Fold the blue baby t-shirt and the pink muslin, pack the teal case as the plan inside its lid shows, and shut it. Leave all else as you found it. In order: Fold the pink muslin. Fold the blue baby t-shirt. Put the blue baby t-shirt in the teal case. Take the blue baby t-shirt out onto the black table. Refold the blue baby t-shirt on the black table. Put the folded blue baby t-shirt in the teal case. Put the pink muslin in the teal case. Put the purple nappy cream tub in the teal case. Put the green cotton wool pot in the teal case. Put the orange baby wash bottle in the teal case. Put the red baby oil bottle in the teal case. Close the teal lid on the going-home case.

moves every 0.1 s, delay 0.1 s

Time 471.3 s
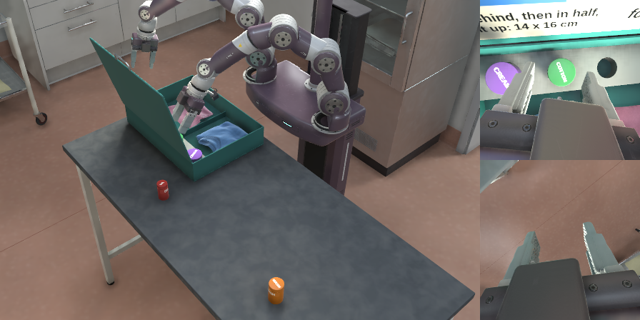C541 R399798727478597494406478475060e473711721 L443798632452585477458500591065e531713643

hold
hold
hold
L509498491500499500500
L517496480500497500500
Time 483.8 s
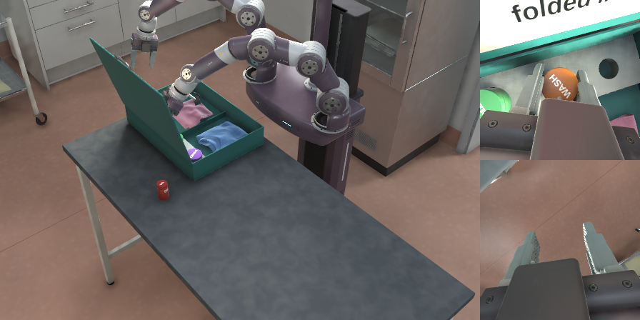C541 R399798727478597494406478475060e473711721 L421812652442580486476500597041e515730651

hold
hold
L502500500
L502502499
L501504499
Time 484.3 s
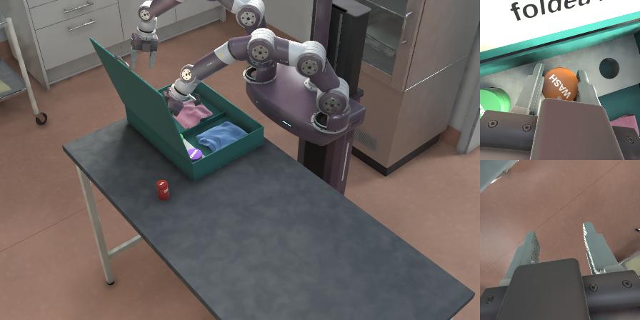C541 R399798727478597494406478475060e473711721 L421813652442580486476500597041e515731651

L501506500
L502507500
L502506500
L501504500
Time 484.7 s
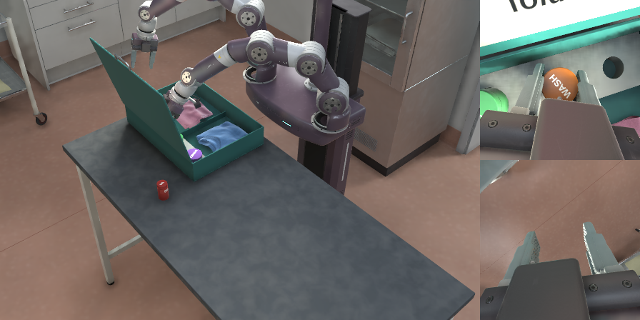C541 R399798727478597494406478475060e473711721 L422816652442580486476500597041e514732651

L501503500
hold
hold
L502500500500500500510
